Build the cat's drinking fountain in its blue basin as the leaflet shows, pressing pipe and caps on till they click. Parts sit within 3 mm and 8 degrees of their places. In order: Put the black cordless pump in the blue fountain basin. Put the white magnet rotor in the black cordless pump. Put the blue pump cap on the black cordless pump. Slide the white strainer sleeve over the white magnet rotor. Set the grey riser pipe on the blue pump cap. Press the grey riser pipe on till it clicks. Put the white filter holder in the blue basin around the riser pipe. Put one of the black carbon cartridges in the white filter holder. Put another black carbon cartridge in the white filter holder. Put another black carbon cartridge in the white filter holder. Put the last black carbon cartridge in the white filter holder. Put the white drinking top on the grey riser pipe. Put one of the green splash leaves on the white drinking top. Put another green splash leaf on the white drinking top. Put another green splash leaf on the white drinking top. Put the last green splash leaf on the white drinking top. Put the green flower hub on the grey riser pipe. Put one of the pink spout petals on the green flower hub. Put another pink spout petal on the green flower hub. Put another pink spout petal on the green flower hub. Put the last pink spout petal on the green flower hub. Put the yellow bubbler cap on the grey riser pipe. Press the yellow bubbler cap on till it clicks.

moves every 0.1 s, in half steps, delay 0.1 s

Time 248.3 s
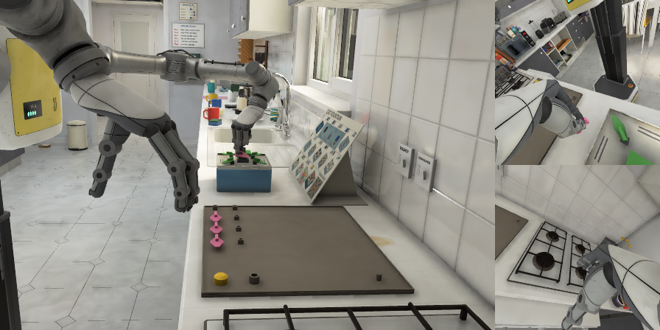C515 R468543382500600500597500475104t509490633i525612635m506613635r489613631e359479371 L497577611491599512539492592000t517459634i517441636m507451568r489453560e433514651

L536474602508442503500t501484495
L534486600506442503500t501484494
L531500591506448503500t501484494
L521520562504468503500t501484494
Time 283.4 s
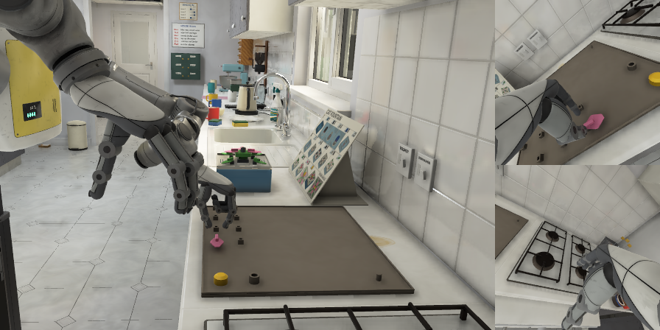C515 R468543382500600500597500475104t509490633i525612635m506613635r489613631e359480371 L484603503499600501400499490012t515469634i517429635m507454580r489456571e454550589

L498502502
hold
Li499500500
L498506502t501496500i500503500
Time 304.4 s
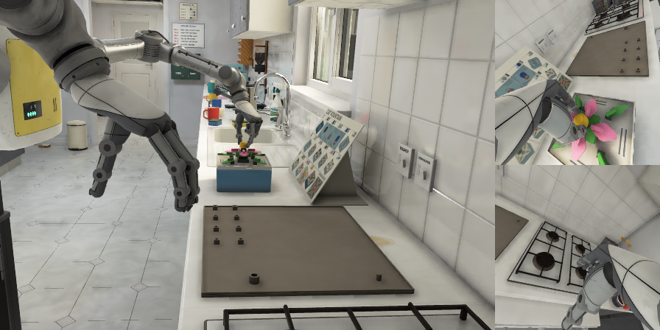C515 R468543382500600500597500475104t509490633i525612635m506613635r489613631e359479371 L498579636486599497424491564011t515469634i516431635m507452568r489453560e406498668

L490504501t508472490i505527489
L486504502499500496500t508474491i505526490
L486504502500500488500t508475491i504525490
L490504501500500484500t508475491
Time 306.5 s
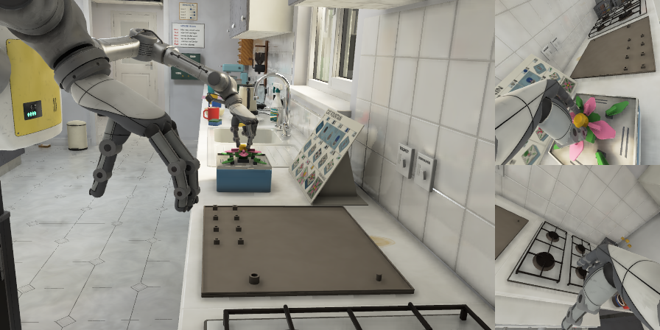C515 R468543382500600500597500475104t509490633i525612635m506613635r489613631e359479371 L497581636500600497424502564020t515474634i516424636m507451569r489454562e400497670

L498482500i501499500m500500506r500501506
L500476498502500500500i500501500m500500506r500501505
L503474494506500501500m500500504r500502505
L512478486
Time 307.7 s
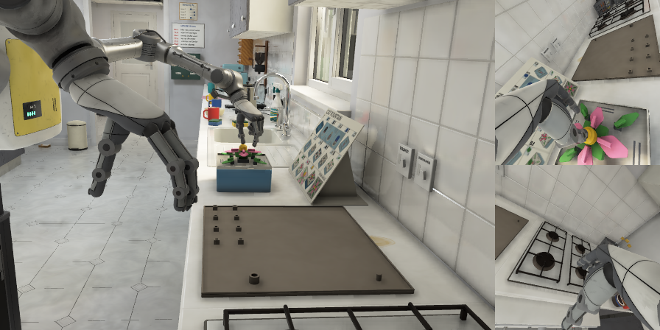C515 R468542382500600500597500475104t509490633i525612635m506613635r489613631e359479371 L502577632500600500424500564021t514475634i516423636m507453580r489457571e404498669

L498518500500500500500e507500497
L498520502
hold
L497522504
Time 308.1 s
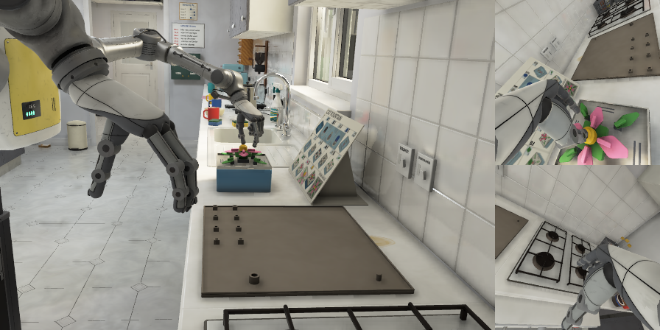C515 R468543382500600500597500475104t509490633i525612635m506613635r489613631e359479371 L502578632500600501423499564021t514475634i516423636m507453580r489457571e405497668

L498522502t500501501
hold
hold
hold
L495508503t499505501i500496500
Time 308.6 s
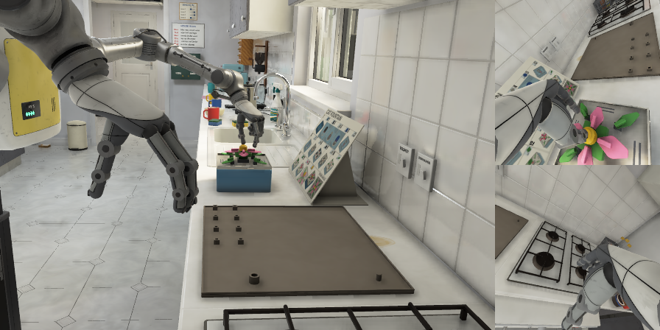C515 R468543382500600500597500475104t509490633i525612635m506613635r489613631e359479371 L503578631499600501423499564022t514476634i516423636m507453580r489457571e406497668

L495492503t498509501i500493500
L497472504t498514501i500490500
L494450501t498510500
L479430495t500503499i500496500
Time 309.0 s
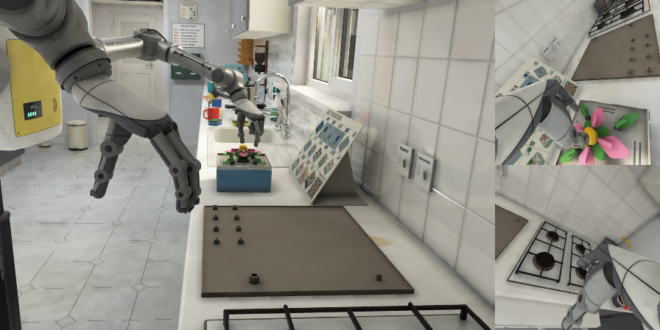C515 R469543383500600500597500475104t509490633i525612635m506613635r489613631e359479371 L503574632499600501423499564037t512487635i516414636m507453580r489457571e403495669

L464422487
L444434480
L431458476t500499500
L436478479
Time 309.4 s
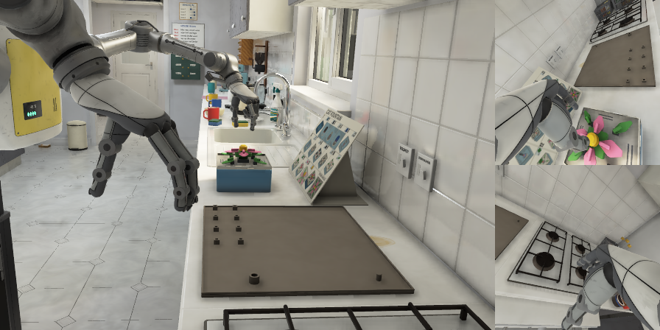C515 R468543382500600500597500475104t509490633i525612635m506613635r489613631e359479371 L494560629501600501423500564039t512488634i516412636m507453580r489457571e393487671

L454488483
L475496490
hold
L498500500
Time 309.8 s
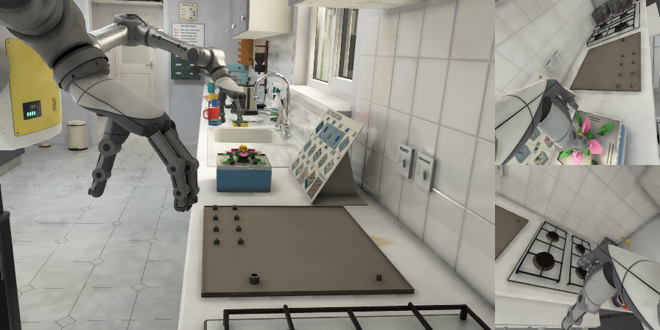C515 R468543382500600500597500475104t509490633i525612635m506613635r489613631e359479371 L486558626500600501423500564038t512487634i516412636m507453580r489457571e388484671

hold
hold
hold
hold
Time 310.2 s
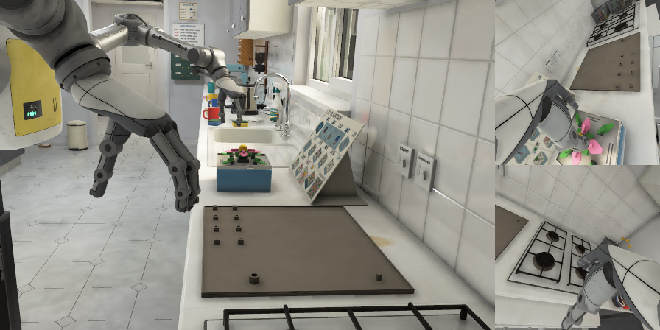C515 R468543382500600500597500475104t509490633i525612635m506613635r489613631e359479371 L486558626500600500423500564038t512487634i516412636m507453580r489457571e388484671

hold
hold
hold
hold
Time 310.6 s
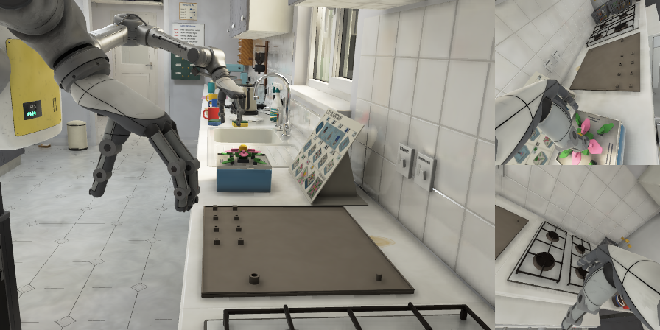C515 R468543382500600500597500475104t509490633i525612635m506613635r489613631e359479371 L486558626500600500424500564038t512487634i516412636m507453580r489457571e388484671

hold
hold
hold
hold
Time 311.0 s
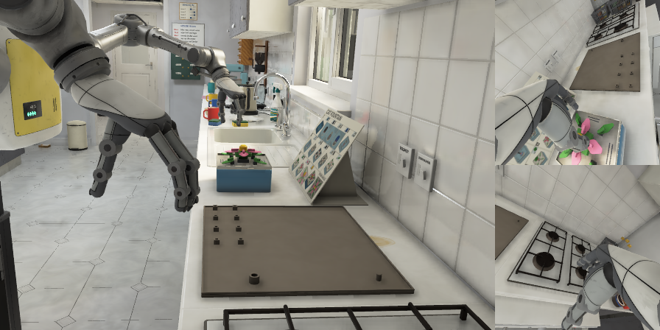C515 R468543382500600500597500475104t509490633i525612635m506613635r489613631e359479371 L486558626500600500424500564038t512487634i516412636m507453580r489457571e388484671

done
